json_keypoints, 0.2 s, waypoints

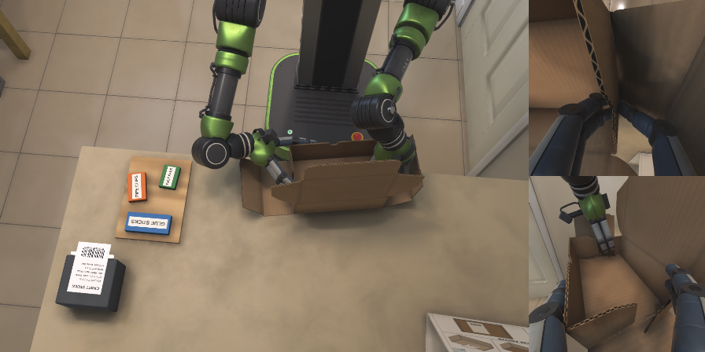R 583 -82 70, 24 93 -26, 96 -20 18, 126, tips 0 -74 146, 12 74 147, -12 75 146. L 600 112 37, 36 -3 -93, 0 100 -4, 0, tips 0 7 143, 12 -8 146, -12 -6 146. Base. Camera 1063 -115 1193, -37 -5 -93, -10 99 -2
{"right": {"points": [553.8, -194.6, 100.9, 512.2, -68.1, 56.4, 653.0, -96.8, 82.7], "thumb": [0.0, -74.1, 146.0], "index": [11.5, 74.1, 146.6], "middle": [-11.5, 74.7, 146.2]}, "left": {"points": [556.7, 115.9, 149.0, 599.9, 122.1, 36.8, 600.0, 102.1, 37.5], "thumb": [0.0, 6.5, 143.3], "index": [11.5, -8.4, 145.9], "middle": [-11.5, -5.8, 146.1]}, "base": [0.0, 0.0, 0.000]}

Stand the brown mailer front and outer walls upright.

{"right": {"points": [553.2, -189.5, 92.5, 511.3, -62.4, 49.6, 653.0, -94.4, 65.4], "thumb": [0.0, -74.3, 144.9], "index": [11.5, 73.7, 146.3], "middle": [-11.5, 73.2, 146.9]}, "left": {"points": [555.1, 117.2, 137.7, 596.1, 123.6, 24.7, 596.1, 103.6, 25.3], "thumb": [0.0, -13.7, 132.2], "index": [11.5, 10.2, 137.0], "middle": [-11.5, 13.1, 137.1]}, "base": [0.0, -0.1, 0.000]}
